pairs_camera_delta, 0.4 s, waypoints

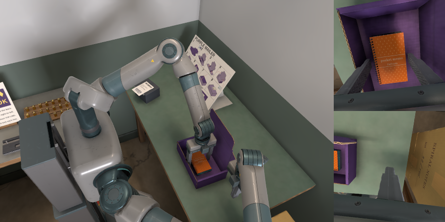R 272 335 1010, 0 68 74, 35 69 -63, 0. L 157 241 1240, 1 67 74, 94 -26 23, 92. Base. Camera 1118, -1 -68 -74

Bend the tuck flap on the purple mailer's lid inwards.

R: position x=+0 y=+0 z=+0 grip=+1 | L: position x=-5 y=-40 z=-45 rotation rx=+0.1 ry=+2.2 rz=+2.5 grip=-3 | base forward=+0 left=+0 turn_left=+0.0
